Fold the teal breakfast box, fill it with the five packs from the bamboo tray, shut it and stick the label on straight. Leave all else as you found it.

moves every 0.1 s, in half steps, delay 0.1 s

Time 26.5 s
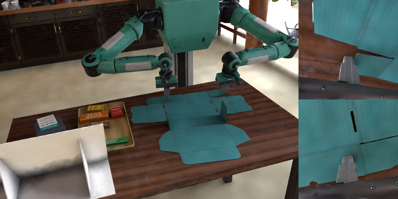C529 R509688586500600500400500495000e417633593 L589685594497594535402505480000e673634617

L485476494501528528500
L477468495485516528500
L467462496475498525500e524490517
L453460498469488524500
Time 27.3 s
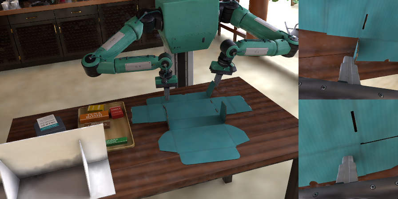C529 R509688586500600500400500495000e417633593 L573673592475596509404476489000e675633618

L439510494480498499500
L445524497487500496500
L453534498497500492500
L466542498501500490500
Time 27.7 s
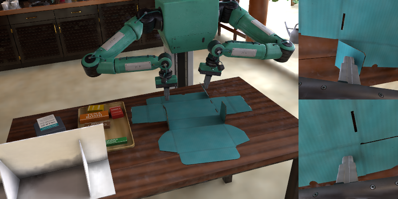C529 R509688586500600500400500495000e417633593 L560677591478598497403478490000e664637610

L478542499501500488500
L488536501502500488500
R500504502 L494528501502500488500
R494474503 L498516500501500492500
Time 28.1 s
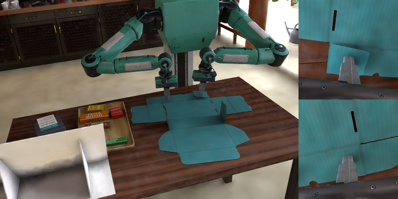C529 R509688586500600500400500495000e417633593 L556685590487599499401487489000e655640605

R480442500 L500502502
R451446498500502500500 L502482502500500498500
R423472495500504500500 L504456501500500496500e496470482
R406492494500504500500 L512428502501494488500
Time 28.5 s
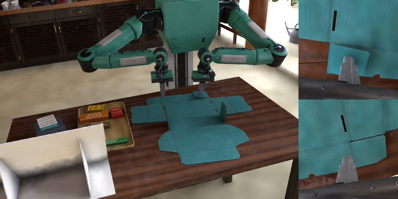C529 R502679585500600500400500496000e412628595 L556683590491600499401491489000e652640604

R404498494500504500500 L521412503502490482500
R406498494500506500500 L517412504502492486500e492420465
R414498493 L508424503e499420472
R447498496 L502468502e501460488
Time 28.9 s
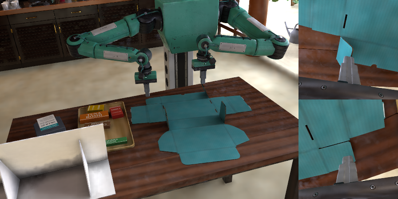C529 R481679583501600500400501499000e396613614 L559666590500600500401500484000e650627597

R484498500500502502500 L502518502e502504502
L502566500
R502498500 L502590502
R500498502 L500564504
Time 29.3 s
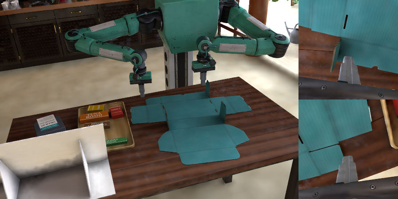C529 R477679583500600500400500500000e393608619 L559673590501600500401501484000e650625597

L500522504
hold
L502498502
hold
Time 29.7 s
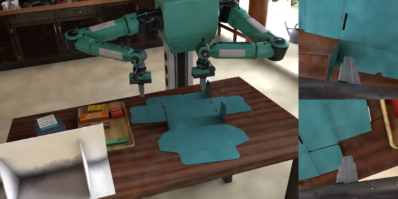C529 R476679583500600500400500500000e393607619 L559678591501600500401501484000e651629598

hold
R500524500 L496530500
R498548500 L494558499
R500552500 L496554500
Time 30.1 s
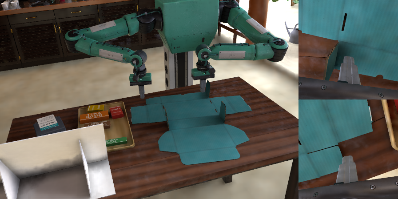C529 R476682583500600500400500500000e393608619 L558683590501600500401501484000e650630599

R506538501 L498532502
R515518504
R519504504502500500500
R519498504516500500500
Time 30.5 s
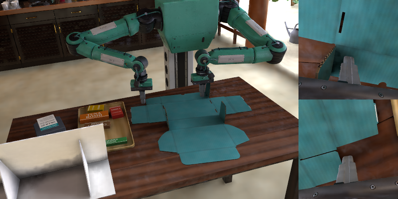C529 R477688583499600500400499500000e395612617 L558687590501600500401501484000e650634600

R512492502528500501500
R510486501534500502500
R510480501536500502500e523514461
R510480501538500501500
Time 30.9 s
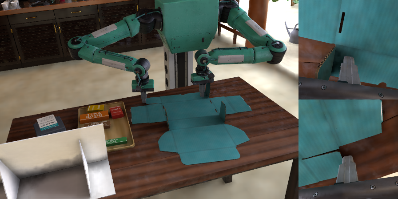C529 R478687583497598521400497500000e398616612 L558687590501600500401501484000e650634600

R512480501536496500500
R514478500523482487500
R518474498507472473500
R524468501490484469500
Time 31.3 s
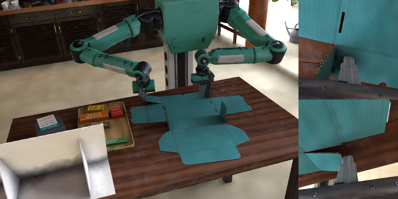C529 R479683583498591541400502491000e402618606 L558687590501600500401501484000e650634600

R533462504480502470500
R547460508474512471500 L500512504
R562464510472514473500
R570476511472512483500
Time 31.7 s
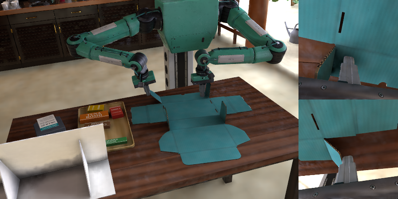C529 R486675583517595526403520489000e397612612 L558687590501600500401501484000e650634600

R570486510471510492500
R567498508473506495500
R562508509480502498500
R555522507490500501500
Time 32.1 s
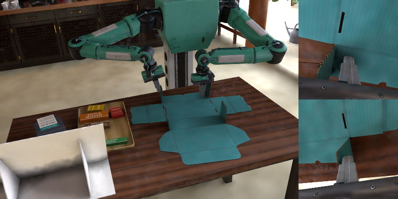C529 R501674585523597505403524490000e399615609 L558687590500600500401500484000e650634600

R549536506497500506500
R537542505497500510500
R525542505498500512500e542538463
R514536502500500514500
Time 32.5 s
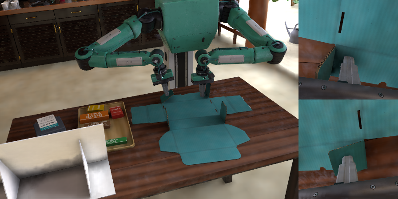C529 R510682586518598501402518490000e408626600 L558687590500600500401500484000e650634600

R508526501500500514500 L500506504
R502514502 L500474502
R500502502 L500434502
R498480502498500502500 L500408502e502452482
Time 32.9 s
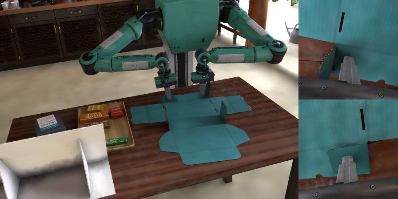C529 R511686586511599501401511490000e414631595 L558683590501600500401501484000e649633599

R499452504499500504500 L502406504498500500514e502448482
R501412506 L509414505492502501508
R501390506498496502514 L520430512484502502528
R495410495493476507510 L543472519464504504500
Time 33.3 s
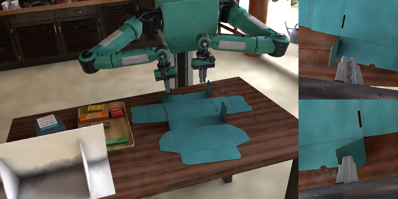C529 R511673586509600501401509489000e415628593 L559664590500600496401499485008e650623596

R491444477487454512522 L556510525448508504500
R487468463482440516500 L541516521462506505500
R484482456480432517524
R482488454478430517500
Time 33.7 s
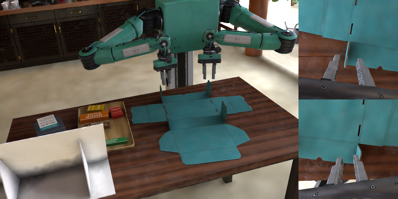C529 R509662580502600492411498455033e417622588 L567664594496595469401492490036e660621601

R482490454478430517512
R486488453478430517500e494474501
R488486453478430519512
R488486453478430517500
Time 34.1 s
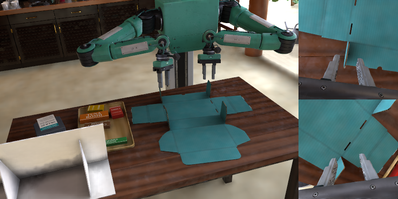C529 R505660570498597476446479418057e416617587 L567665594496595470401493490036e660622601

R488486453478430517513 L502500502
R488486455478430517500
R491486459480436517500
R495490474487460510500
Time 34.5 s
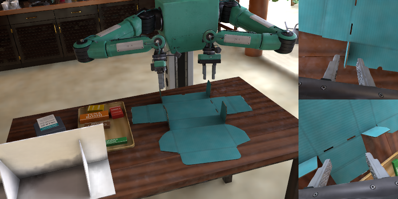C529 R503657559502592461497461408072e411613591 L567665594496595470401493490036e661622601

R499496492494484503500
R502498502
hold
hold
hold
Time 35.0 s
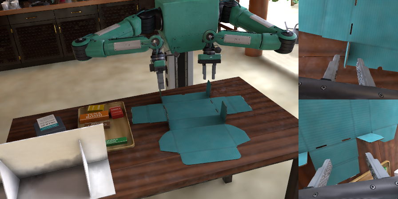C529 R502657557505591458510458410072e409611594 L567665594496595470401493490036e661622601

L502524502490500497494
L504548500479500497486
L502556500477498497500e493528505
L500546502479498497500
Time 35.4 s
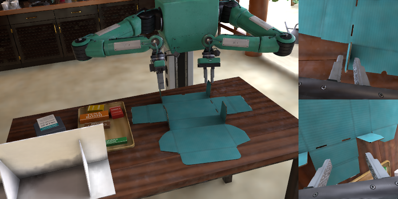C529 R502657557505591458510458410072e409611594 L567671594498592461401494490022e660625602

L499528504
L500508502496500500478
hold
hold
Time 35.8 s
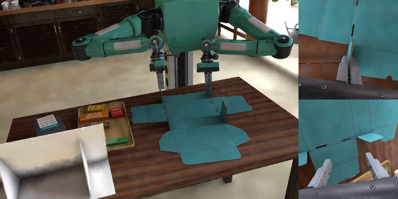C529 R502657557505591458510458410072e409611594 L567677594500589454401494490002e658628602

hold
L502498502504500501500
L503492494521500505500
L506488485539500509500
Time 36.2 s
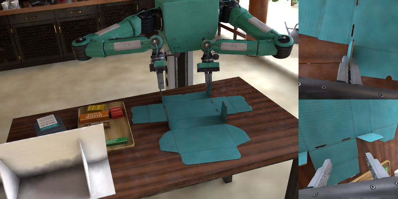C529 R502657557505591458510458410072e409611594 L567676593499590457401494490002e659628603

L507486479548498512500
L507488477552496514500
L507490477552494514500
L507492477552494514500
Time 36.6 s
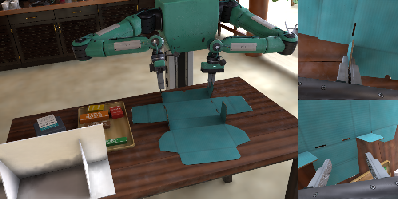C529 R502657557505591458510458410072e409611594 L569673589490599491402489485002e665625606

L507494475552494514500
L507496475552494512500
L507500477552492510500e483512492
L507504477552492510500
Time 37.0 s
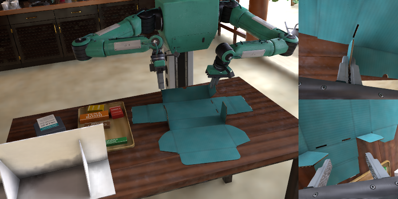C529 R502657557505591458510458410072e409611594 L570672583479594528404486477002e666627607

L507506477552492510500
L507508477551492508500
L507512479551492508500
R502500502 L505514479551490506500
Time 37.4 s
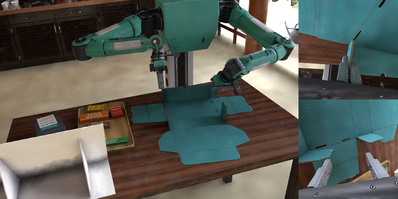C529 R502657557505591458510458410072e409611594 L571673577470575559406489466002e660632605

R506508501 L506516481551490506500
R508518503 L506516485547492504500e456518483
R506528503 L505510491531496502500e470504488
R504534501 L502504500
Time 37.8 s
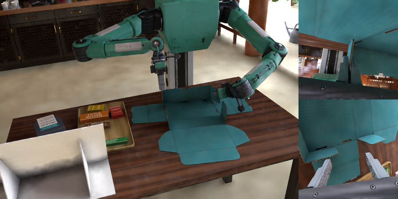C529 R503660557505591458509458410072e409612593 L572676573463548580409499458002e651637602

R502532502
R502526504
R500516504
hold
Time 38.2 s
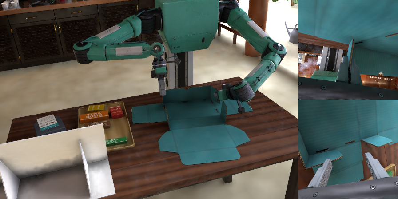C529 R503665557505591458510458410071e409615594 L572677573462546580409499458002e650637602

hold
hold
L500500502498500498522
hold
hold
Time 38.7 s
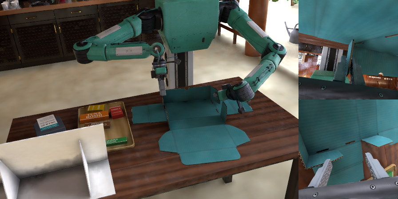C529 R503665557505591458510458410071e409615594 L572677573462546580409499458021e650637601

R500508504
L502494502485500494500
L502486502464500482500
L494480501445512479500
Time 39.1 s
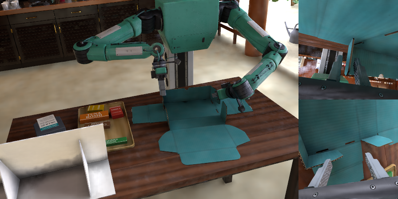C529 R503665557505591458510458410071e409615594 L572676573464554576409500458024e651636602

L479482497435534478500
L469488494439548481500e469438462
L467490496448552488500
L482476500461536493500
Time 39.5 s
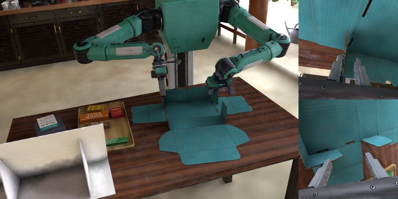C529 R503665557505591458509458410071e409615594 L568673572491586550401500483024e651624597

L506450503473508497500
L522442481484492500503
L527462440494492503500
L523482408500498504503
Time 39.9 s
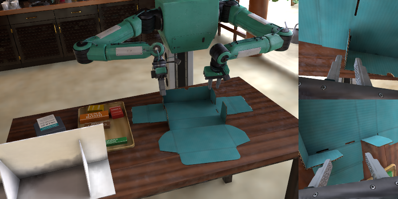C529 R503665557505591458510458410071e410615594 L569664569496594534401500490027e652616595

L522490399503500506500
L518496399503500506503e459484479
L514504402502500504500
L512508400500500504503
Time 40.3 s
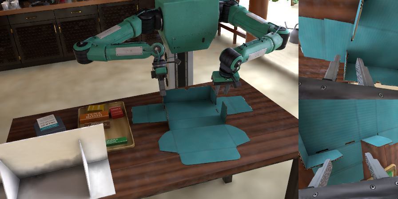C529 R503665557505591458509458410071e409615594 L573663547492593536401496490033e646613592

L510512398501500506500
L507512423
L504506465
hold
